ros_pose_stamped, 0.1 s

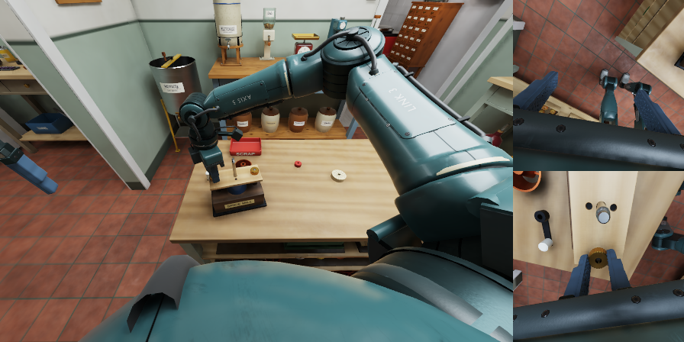R 484 -49 147, 0 0 -100, -99 -12 0, 25. L 421 292 300, 0 0 -100, 0 -100 0, 110. Base. Head -23 46. Camera 104 -31 532, 64 -27 -72, -39 -92 0
right_pose: {position: {x: 0.4840, y: -0.0490, z: 0.1471}, orientation: {x: -0.749, y: 0.663, z: 0.001, w: 0.003}}
right_gripper: {position: 0.0248}
left_pose: {position: {x: 0.4208, y: 0.2920, z: 0.2999}, orientation: {x: -1.000, y: 0.000, z: 0.000, w: 0.000}}
left_gripper: {position: 0.1100}
base: {forward: 0.0000, left: 0.0000, turn_left: 0.000}
head: {pan: -0.398, tilt: 0.799}

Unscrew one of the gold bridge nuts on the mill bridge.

right_pose: {position: {x: 0.4839, y: -0.0491, z: 0.1471}, orientation: {x: -0.889, y: 0.458, z: 0.001, w: 0.002}}
right_gripper: {position: 0.0003}
left_pose: {position: {x: 0.4208, y: 0.2920, z: 0.2997}, orientation: {x: -1.000, y: 0.000, z: 0.000, w: 0.000}}
head: {pan: -0.397, tilt: 0.798}
